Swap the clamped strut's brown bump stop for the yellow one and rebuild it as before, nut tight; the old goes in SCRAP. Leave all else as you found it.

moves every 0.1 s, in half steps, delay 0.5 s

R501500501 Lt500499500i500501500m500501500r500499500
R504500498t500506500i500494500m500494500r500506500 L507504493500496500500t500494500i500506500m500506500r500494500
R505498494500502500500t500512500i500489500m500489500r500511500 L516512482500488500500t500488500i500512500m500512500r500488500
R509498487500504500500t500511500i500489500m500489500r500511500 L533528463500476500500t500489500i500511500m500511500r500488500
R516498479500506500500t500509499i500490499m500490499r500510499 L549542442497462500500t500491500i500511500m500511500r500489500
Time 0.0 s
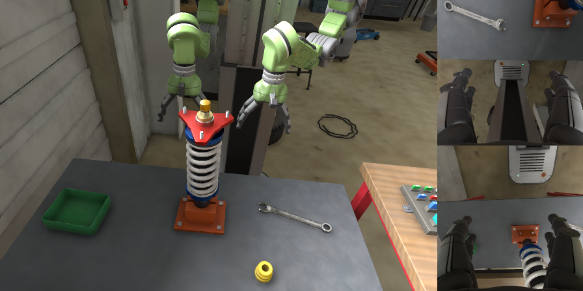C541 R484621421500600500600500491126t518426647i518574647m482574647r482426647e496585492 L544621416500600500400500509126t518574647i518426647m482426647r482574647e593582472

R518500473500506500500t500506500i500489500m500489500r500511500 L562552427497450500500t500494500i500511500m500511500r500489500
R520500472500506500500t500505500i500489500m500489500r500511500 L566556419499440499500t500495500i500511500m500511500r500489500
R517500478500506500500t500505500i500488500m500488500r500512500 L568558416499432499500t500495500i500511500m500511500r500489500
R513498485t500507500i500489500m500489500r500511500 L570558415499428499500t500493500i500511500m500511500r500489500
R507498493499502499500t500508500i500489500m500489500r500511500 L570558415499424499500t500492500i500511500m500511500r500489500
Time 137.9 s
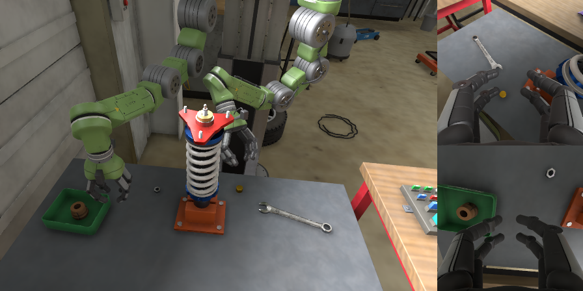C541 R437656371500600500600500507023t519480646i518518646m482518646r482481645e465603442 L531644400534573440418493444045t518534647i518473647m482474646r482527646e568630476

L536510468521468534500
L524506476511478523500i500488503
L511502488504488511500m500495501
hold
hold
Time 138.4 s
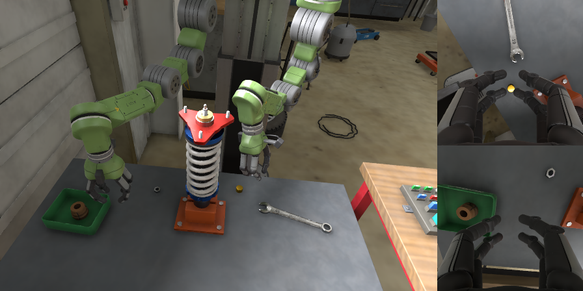C541 R437656371500600500600500507029t519477647i518522647m482522647r482478646e465603442 L543654395517598488448498415019t518521645i518486644m482486644r482515644e571622463

hold
hold
hold
L501502501
R500500500 L500502500
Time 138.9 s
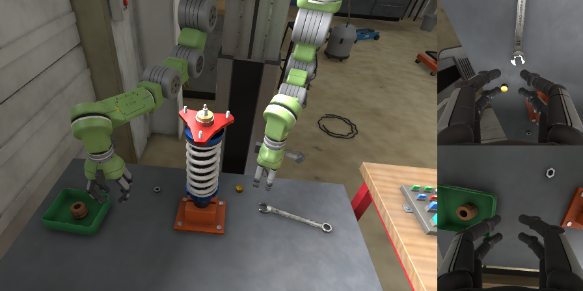C541 R437656371500600500600500507029t519477647i518522647m482523647r482478646e465603442 L548656390500600500465500407033t518524646i518476647m482476646r482524646e574621457

L500502500
Le503462505
hold
hold
R503496503 L501496501
R503490503e500492497 L501492501e500490497
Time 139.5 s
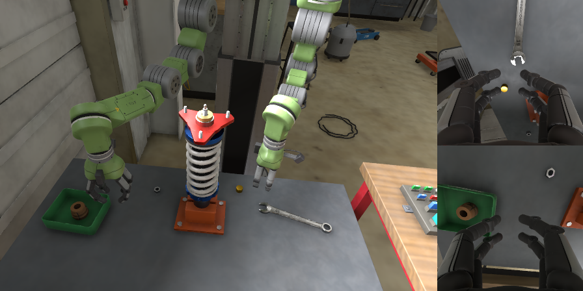C541 R437656370500600500600500507029t519477647i518522647m482523647r482478646e465603442 L548656390500600500464500407033t518524646i518476647m482476646r482524646e574622457

R501482501e500482497 L501482501e500480497
R500470503e500470497 L501470501e500470497
R502460504e500460497 L500460503e498462496
R502450504e500452497 L500452503e498454496
R501442501e498448496 L503444503e498446496
R501438501e498446496 L503440503e500442494
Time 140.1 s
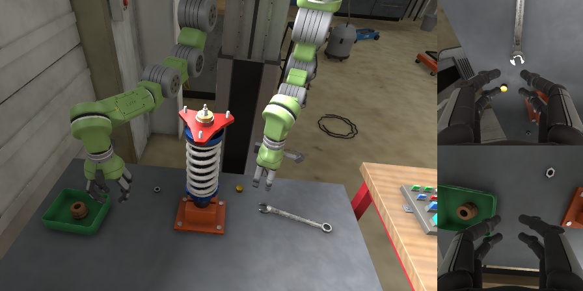C541 R437654370500600500600500507029t519477647i518522647m482523647r482478646e465601442 L548655390500600500464500407033t518524646i518476647m482476646r482524646e574620457

R501444501e500448497 L501446501e498448496
R503452503e500452497 L501452501e498454496
R503456503e500454497 L501456501e498456496
R501454501e500454497 L501454501e500456497
R500452503e500454497 L502454504e500456497
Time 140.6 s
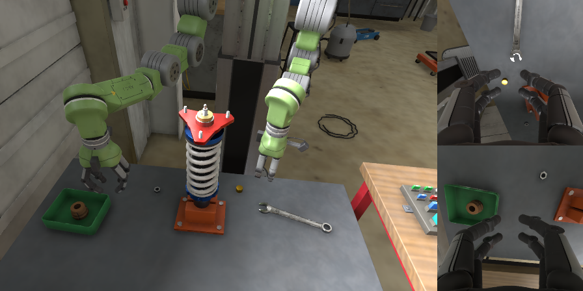C541 R437643370500600500600500507029t519477647i518522647m482523647r482478646e465592442 L548643390500600500464500407033t518524646i518476647m482476646r482524646e574610457

R502452504e500454497 L502452504e500454497
R502452504e500452497 L500452503e498454496
R503454503e500452497 L501454501e500454494
R501454501e500454497 L501456501e498456496
R501456501e498456496 L501456501e500458497
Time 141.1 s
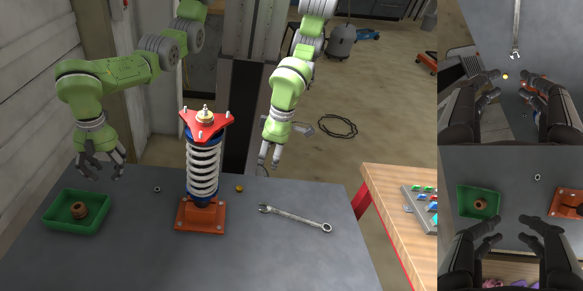C541 R437630370500600500600500507029t519477647i518522647m482523647r482478646e465580442 L548631390500600500464500407033t518524646i518476647m482476646r482524646e574597457

R500458503e500458497 L503458503e500460497
R502456504e500456497 L503456503e500458497
R502454504e500454497 L503454503e498456496
R503454503e500454497 L500456503e498456496
R503456503e498456496 L500458503e498458496
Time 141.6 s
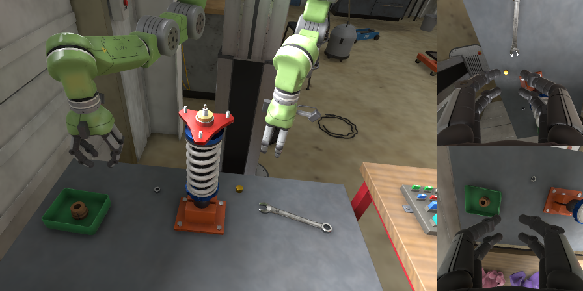C541 R437619370500600500600500507029t519477647i518522647m482523647r482478646e465568442 L548619390500600500464500407033t518524646i518476647m482476646r482524646e574586457

R501460501e500458497 L501462501e498462496
R501468501e500464497 L501468501e498468496
R501480501e499474499 L503480503e500478497
R502490504e500488500 Le500490497
R502496504e500496497
